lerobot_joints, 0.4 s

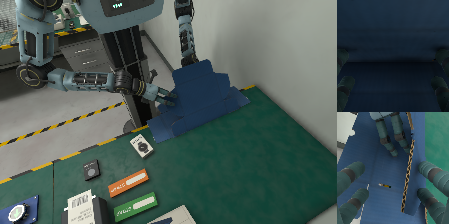R joints -7 38 -50 119 36 -35 35, 297 21 114, 28 74 -61, 91 -1 41, 59, tips 19 -39 131, 19 37 131, -19 39 132, -19 -39 131. L joints -31 27 -23 107 -34 -23 -36, 368 187 29, 78 -14 -61, 19 98 1, 99, tips 19 57 131, 19 -59 131, -19 -57 131, -19 57 131. Torso joints 843. Base. Camera 724 -239 659, -53 31 -79, 56 83 -5
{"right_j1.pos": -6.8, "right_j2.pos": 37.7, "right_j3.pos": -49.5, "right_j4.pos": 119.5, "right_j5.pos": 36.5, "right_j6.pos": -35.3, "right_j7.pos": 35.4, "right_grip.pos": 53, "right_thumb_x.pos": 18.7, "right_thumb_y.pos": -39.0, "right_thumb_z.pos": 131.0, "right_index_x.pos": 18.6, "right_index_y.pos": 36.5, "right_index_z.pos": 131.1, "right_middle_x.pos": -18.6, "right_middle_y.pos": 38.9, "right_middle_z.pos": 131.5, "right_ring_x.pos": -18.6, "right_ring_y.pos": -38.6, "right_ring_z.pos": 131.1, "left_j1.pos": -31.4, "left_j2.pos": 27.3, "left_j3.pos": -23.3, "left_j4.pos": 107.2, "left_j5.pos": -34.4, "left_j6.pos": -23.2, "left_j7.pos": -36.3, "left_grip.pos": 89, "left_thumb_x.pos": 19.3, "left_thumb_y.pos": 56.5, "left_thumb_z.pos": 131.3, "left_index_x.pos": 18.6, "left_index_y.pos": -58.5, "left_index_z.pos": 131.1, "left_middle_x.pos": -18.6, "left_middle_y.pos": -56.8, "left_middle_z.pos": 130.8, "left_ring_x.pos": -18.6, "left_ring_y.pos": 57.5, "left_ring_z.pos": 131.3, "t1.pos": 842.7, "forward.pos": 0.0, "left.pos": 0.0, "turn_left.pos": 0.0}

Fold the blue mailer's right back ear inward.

{"right_j1.pos": 8.4, "right_j2.pos": 29.0, "right_j3.pos": -37.7, "right_j4.pos": 108.2, "right_j5.pos": 59.3, "right_j6.pos": -51.7, "right_j7.pos": 53.4, "right_grip.pos": 55, "right_thumb_x.pos": 18.7, "right_thumb_y.pos": -39.1, "right_thumb_z.pos": 131.1, "right_index_x.pos": 18.6, "right_index_y.pos": 38.8, "right_index_z.pos": 131.1, "right_middle_x.pos": -18.6, "right_middle_y.pos": 37.7, "right_middle_z.pos": 130.8, "right_ring_x.pos": -18.6, "right_ring_y.pos": -38.8, "right_ring_z.pos": 131.1, "left_j1.pos": -31.1, "left_j2.pos": 26.6, "left_j3.pos": -23.3, "left_j4.pos": 106.2, "left_j5.pos": -34.6, "left_j6.pos": -22.8, "left_j7.pos": -36.1, "left_grip.pos": 75, "left_thumb_x.pos": 19.9, "left_thumb_y.pos": 51.5, "left_thumb_z.pos": 132.3, "left_index_x.pos": 18.6, "left_index_y.pos": -53.2, "left_index_z.pos": 132.0, "left_middle_x.pos": -18.6, "left_middle_y.pos": -56.4, "left_middle_z.pos": 131.3, "left_ring_x.pos": -18.6, "left_ring_y.pos": 58.0, "left_ring_z.pos": 131.4, "t1.pos": 842.3, "forward.pos": 0.0, "left.pos": 0.0, "turn_left.pos": 0.0}
